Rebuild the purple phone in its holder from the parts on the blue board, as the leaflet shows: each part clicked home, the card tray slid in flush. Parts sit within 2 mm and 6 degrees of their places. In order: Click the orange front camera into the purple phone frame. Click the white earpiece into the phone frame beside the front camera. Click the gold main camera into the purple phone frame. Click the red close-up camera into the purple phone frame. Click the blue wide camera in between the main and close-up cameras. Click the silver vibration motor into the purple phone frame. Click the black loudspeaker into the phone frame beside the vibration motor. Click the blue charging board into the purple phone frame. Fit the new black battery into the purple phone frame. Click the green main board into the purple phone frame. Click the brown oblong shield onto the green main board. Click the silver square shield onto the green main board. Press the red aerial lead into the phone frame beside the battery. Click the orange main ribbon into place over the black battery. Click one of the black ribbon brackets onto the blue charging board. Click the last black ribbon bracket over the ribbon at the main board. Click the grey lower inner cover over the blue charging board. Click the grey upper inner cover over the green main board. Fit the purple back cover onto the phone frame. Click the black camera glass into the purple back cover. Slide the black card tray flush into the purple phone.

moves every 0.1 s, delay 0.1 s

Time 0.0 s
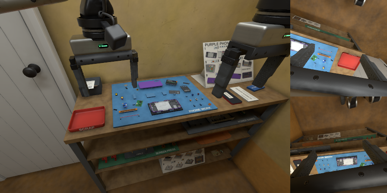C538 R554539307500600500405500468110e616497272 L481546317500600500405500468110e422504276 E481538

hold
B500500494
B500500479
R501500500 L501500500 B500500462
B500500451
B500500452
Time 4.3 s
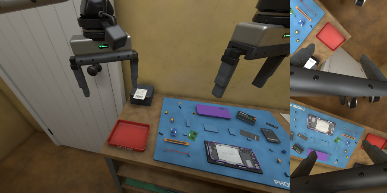C538 R554539308500600500405500467110e616497272 L480546317500600500406500467110e422504276 E481538

E452505
E437507
E444506
hold
hold
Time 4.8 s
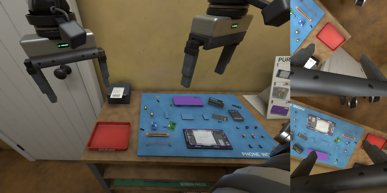C539 R532538319500600500417500444110e601497300 L458545309500600500417500444110e413503254 E466539

hold
hold
hold
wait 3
R501501501500502500500
R502502503500506500500
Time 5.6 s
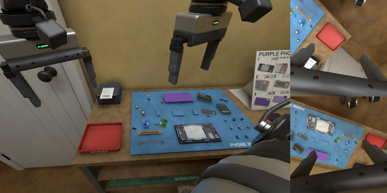C540 R531539319500600500417500444110e599497302 L457545308500600500418500443110e412503253 E465539

R504503504501510500500
R506504506501514500500e504502496
R508506507501518500500e505501494
R510507509501521500500e506503494
R512508510501525500500e507504493
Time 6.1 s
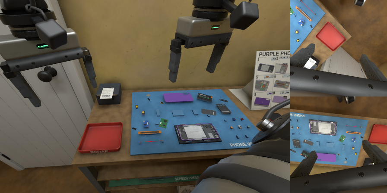C540 R535542324500600502403501475110e602498300 L457545308500600500418500443110e412503253 E465539

R513510511502529500500e508506493
R514512510502531501500e509508492
R516513510501533501500
R517515511501535501500
R517517511501537501500e509510493
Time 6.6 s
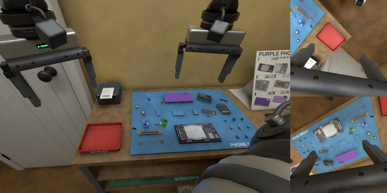C540 R544549330500600504407499538110e607503296 L457545308500600500418500443110e412503253 E465540

R516518509501538501500e509511493
R516519508501539501500e508512493
R516521507500539501500e508514494
R515522506500539502500e507515495
R513522505500539502500e507515495
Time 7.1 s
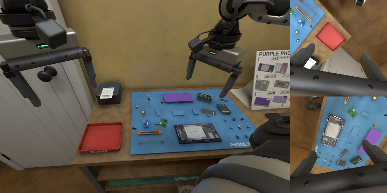C540 R552561334500600504458496591110e612510292 L457545308500600500418500443110e412503253 E465539

R511523504499537501500e506515497
R510523502499535501500e505514497
R508523502499534501500e506515497
R506522501499533501500e504515499
R505521500499530500500e504515499
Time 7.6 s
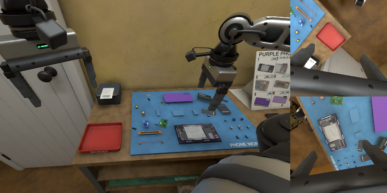C540 R557573335500600502523498597110e614518290 L457545308500600500418500443110e412503253 E465539

R504520499499527500500e503513499
R502518499500525500500e501509500
R501516499500522500500e501508500
R501514498499519500500e501509500
R500512499499516500500e501508501
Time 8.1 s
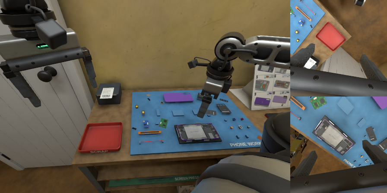C540 R558582334500600500561500579110e615524290 L457545308500600500418500443110e412503253 E465540

R499510499499513500500e500506502
R500508499500510500500e501506500
R500505499500507500500
R500502500500504500500
R500501500
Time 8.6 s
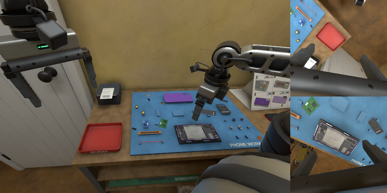C540 R558586334500600500572500570110e615527291 L457545308500600500418500443110e412503253 E465539

hold
hold
R499500500500494500460 L499500497
R498500501500487500460 L497500493
R496499502500477500460 L494500488
R494499503500467500460 L491500482
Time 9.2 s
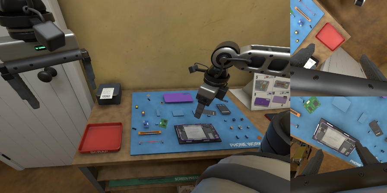C540 R557586334500600500561500579056e615527292 L456545306500600500418500443110e410503251 E465539

R491499505500460500465 L488500475
R490498506500458500500 L485499470
R490498506500457500500 L484499469
R490498506500456500500 L485500468
R489498506500456500500 L485500468
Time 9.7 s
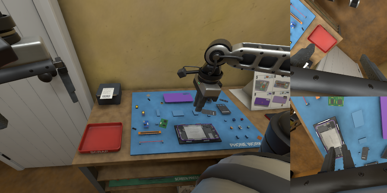C540 R551585337500600500480500598017e612528298 L448545289500600500418500443110e398504238 E465539

R489499506500457500500 L485500469
R489499506500457500500 L484500469
R490498506500457500500 L484500468e485503469
R490498505500457500500 L485500468e487502468
R490498505500457500500 L486500469e488504469
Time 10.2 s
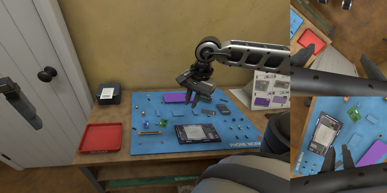C540 R545584340500600500414500552017e608530305 L439545271500600500418500443110e389506222 E465540

R491499505500459500500 L487500474e491504473
R493499504500463500500 L489500479
R495499503500472500500 L493500486
R497499502500483500500 L497500492
R499500501500492500500 L499500497
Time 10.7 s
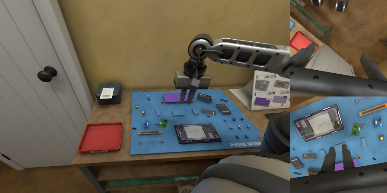C540 R542583342500600500400500497017e605531309 L434545261500600500418500443110e386508211 E465539

hold
hold
R503501500500506500500 L500500500
R506503499500513500500
R512505498500524501500
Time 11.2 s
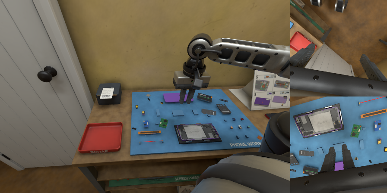C540 R543583343500600500400500499017e606531307 L434545261500600500418500443110e386508211 E465539

R518507497500534500500
R525509495500540500500e514496479
R530511495500543500500e516496474
R532510495500544500500
R532510495500544500500
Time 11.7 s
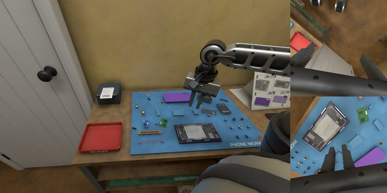C540 R555588340500600500423500564017e613528295 L434545261500600500418500443110e386508211 E465540

R532510494500544500500
R533510494500543500500
R533510495500543500500e507495476
R532510495500544499500e506497478
R532510495500544499500e506495477
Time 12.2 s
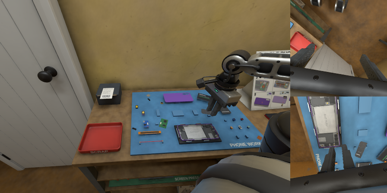C540 R574594337500600500496500600017e618524281 L434545261500600500418500443110e386508211 E465539

R532510495500544500500e504493479
R531512495500543500500e503495482
R531514495500543500500e502496485
R530516495500544500500e502499487
R527518495500543499500
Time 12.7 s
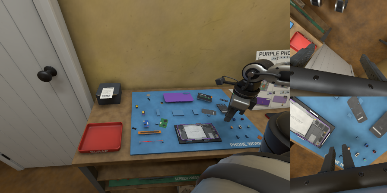C540 R591601334500600500572500569017e620522272 L434545261500600500418500443110e386508211 E465540

R520518497500541499500
R513517498500538500500
R506513499500528500500e500502502
R502508499500517500500e500504502
R500503500500508500500
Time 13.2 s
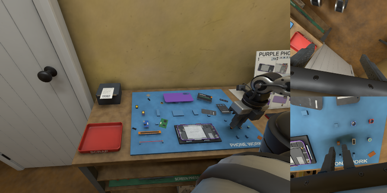C540 R599609333500600500600500510017e620522272 L434545261500600500418500443110e386508211 E465539

hold
hold
R500505501
R499509501500498500500
R500508501
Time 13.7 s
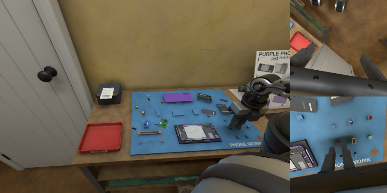C540 R599611333500600500600500506017e620523273 L434545261500600500418500443110e386508211 E465539

R500505500
R500504499
R500503500
hold
hold
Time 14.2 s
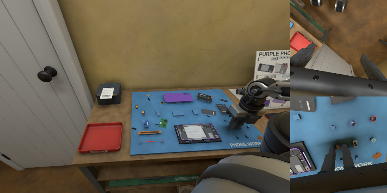C540 R599614333500600500600500507017e619523274 L434545261500600500418500443110e386508211 E465539

R500500500501500500489
hold
hold
hold
R500500500499500500497
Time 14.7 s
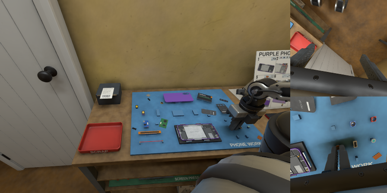C540 R599614333500600500600500507006e620523274 L434545261500600500418500443110e386508211 E465539

hold
hold
R500500500500500500506
hold
hold
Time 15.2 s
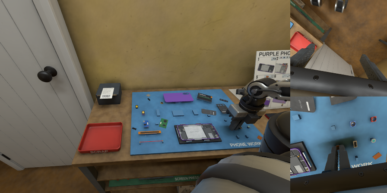C540 R599614333500600500600500507006e620523274 L434545261500600500418500443110e386508211 E465539

hold
hold
R500496500
R499492500
R497489499
R494488499
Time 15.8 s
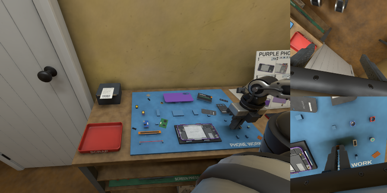C540 R598611333500600500600500507006e620522273 L434545261500600500418500443110e386508211 E465539

R485487498
R474488497500501500500e500501501
R466492496e500504505
R462498495
R466503496
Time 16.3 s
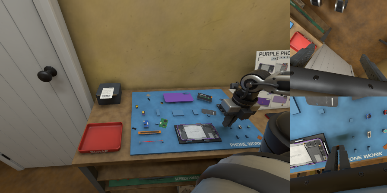C540 R582606331500600500600500506006e619522275 L434545261500600500418500443110e386508211 E465539

R473507497
R484508498
R494507499
R498504499
hold
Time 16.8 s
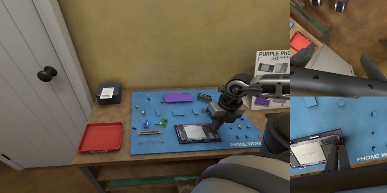C540 R576609330500600500600500506006e618523281 L434545261500600500418500443110e386508211 E465539

R500501500
hold
hold
R500502500
R500504501
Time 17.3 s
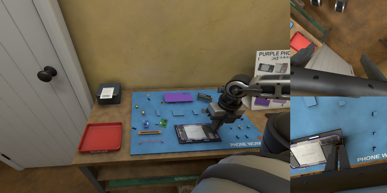C540 R576610330500600500600500506006e618523281 L434545261500600500418500443110e386508211 E465539

R500505501
hold
R500501500
R500501500501500500510
R500501500500500500506
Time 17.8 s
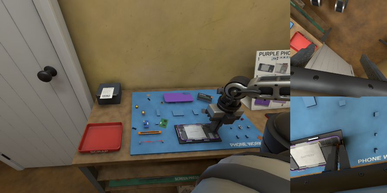C540 R576611331500600500600500506016e618523282 L434545261500600500418500443110e386508211 E465539

hold
hold
R500499500
R500497500
R500495500
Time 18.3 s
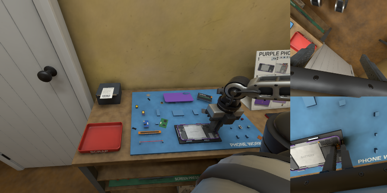C540 R576611330500600500600500506012e618523282 L434545261500600500418500443110e386508211 E465539

hold
R500499499
R500500499500500500488
hold
hold
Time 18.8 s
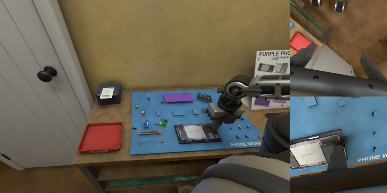C540 R576610330500600500600500506000e618523281 L434545261500600500418500443110e386508211 E465539

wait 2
R500503500
R501505500
R501506500
R500506499
hold
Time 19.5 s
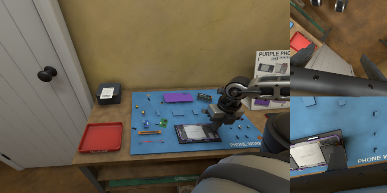C540 R576611331500600501600500506000e618523282 L434545261500600500418500443110e386508211 E465539

R500506499
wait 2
R501500499
R502494499
R508488501e503500489
R516486503
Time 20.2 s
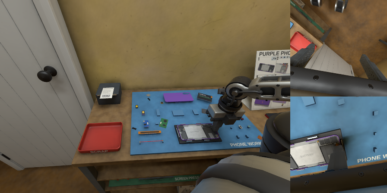C540 R577610330500600500600500506000e619523279 L434545261500600500418500443110e386508211 E465540

R528490504
R540494506500500500518
R547497507e502497483
R549501507e502500486
R543505505e501502493
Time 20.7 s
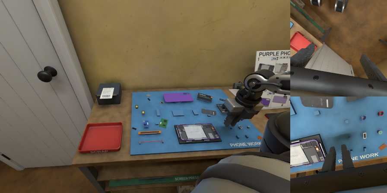C540 R597606333500600500600500506018e620522271 L434545261500600500418500443110e386508211 E465540

R533508504e501503497
R519509503e500503503
R509508502
R504505501
hold
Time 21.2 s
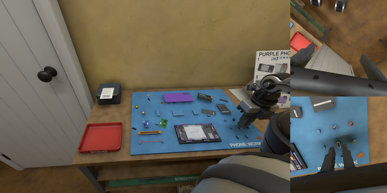C540 R609610335500600500600500506018e620523271 L434545261500600500418500443110e386508211 E465540

hold
hold
R499504500
R498509501
R499508501
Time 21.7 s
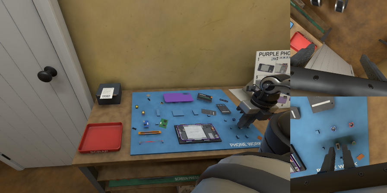C540 R609612335500600500600500506018e620523272 L434545261500600500418500443110e386508211 E465539

R500505501
R500504500
R499503500
R500502500
hold
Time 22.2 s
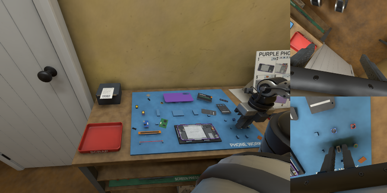C540 R609614335500600500600500506018e620523273 L434545261500600500418500443110e386508211 E465539

hold
R500500500500500500489
hold
hold
hold
R500500500500500500497
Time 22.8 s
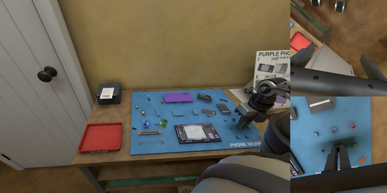C540 R609614335500600500600500506007e620523273 L434545261500600500418500443110e386508211 E465539

R500500500500500500505
hold
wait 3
R500496500
R499492500
R496489499
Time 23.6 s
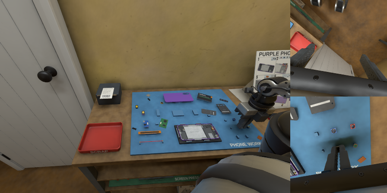C540 R609612335500600500600500506007e620523273 L434545261500600500418500443110e386508211 E465539

R492488498
R484488496
R474489493e500498496
R466492491e500500498
R461495490e500501502
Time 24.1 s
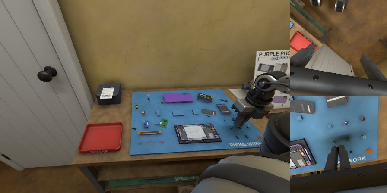C540 R596606332500600500600500506007e620521270 L434545261500600500418500443110e386508211 E465540

R458498491
R459502491
R467505491
R475507493
R484508496
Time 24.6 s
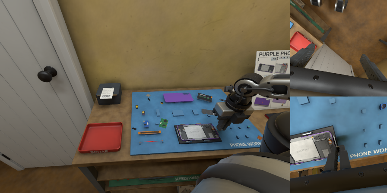C540 R578608327500600500600500506007e619522277 L434545261500600500418500443110e386508211 E465539

R492507498
R497504499
hold
hold
R501502500
R501505500
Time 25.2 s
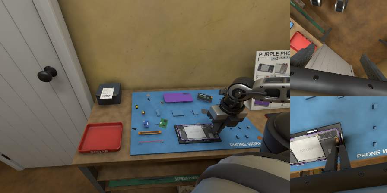C540 R576610327500600500600500506007e619522278 L434545261500600500418500443110e386508211 E465539

R500505500
R500503500
hold
R500500500500500500510
R500500500500500500506
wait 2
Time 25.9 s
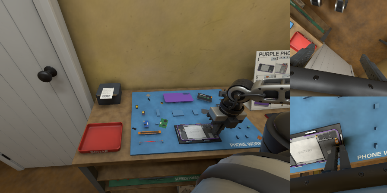C540 R576611327500600500600500506007e619523279 L434545261500600500418500443110e386508211 E465539

hold
hold
hold
R500497500
R500495500
hold
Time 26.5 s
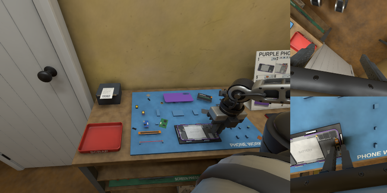C540 R576610327500600500600500506013e619522279 L434545261500600500418500443110e386508211 E465539

hold
R500500501500500500487
hold
R500500500
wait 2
R500503500
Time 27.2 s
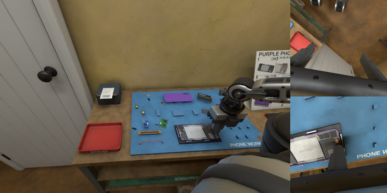C540 R576610327500600500600500506000e619522279 L434545261500600500418500443110e386508211 E465539

R500505500
R501506500
R501506499
R501506499e500503501
Re500503501
